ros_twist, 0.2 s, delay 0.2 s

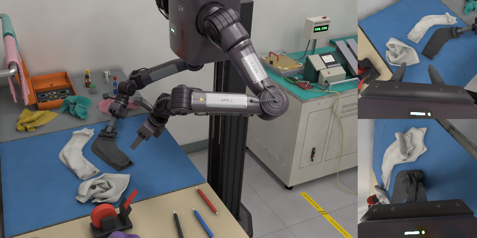R 392 -188 800, 57 41 -71, -43 -58 -69, 4. L 380 192 965, 41 -41 -81, -71 -71 0, 59. Base. Camera 734 1333 1744, -36 -79 -50, -91 41 -1

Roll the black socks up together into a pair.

right_twist: {linear: {x: 0.008, y: 0.006, z: 0.032}, angular: {x: -0.40, y: 0.35, z: 0.00}}
right_gripper: {position: 0.005}
left_twist: {linear: {x: 0.000, y: 0.000, z: 0.000}, angular: {x: 0.00, y: 0.00, z: 0.00}}
left_gripper: {position: 0.059}
cmd_vel: {linear: {x: 0.000, y: 0.000}, angular: {z: 0.00}}
